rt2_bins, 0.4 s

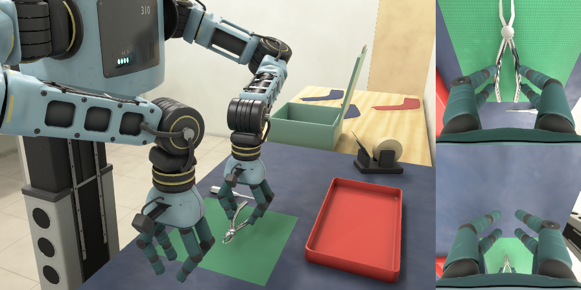R 358 -255 101, 0 0 -100, -100 0 0, 21, tips 19 -19 131, 19 19 131, -19 19 131, -19 -19 131. L 362 26 42, 0 1 -100, -100 0 0, 31, tips 19 22 130, 19 -25 131, -19 -32 131, -19 30 131. Base. Camera 623 -688 485, -39 85 -35, 91 42 1

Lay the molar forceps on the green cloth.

0 128 128 128 128 128 128 207 128 128 128 128 128 128 128 128 128 128 128 128 129 127 113 128 128 127 219 128 128 128 128 128 128 128 128 128 128 128 128 128 128 128
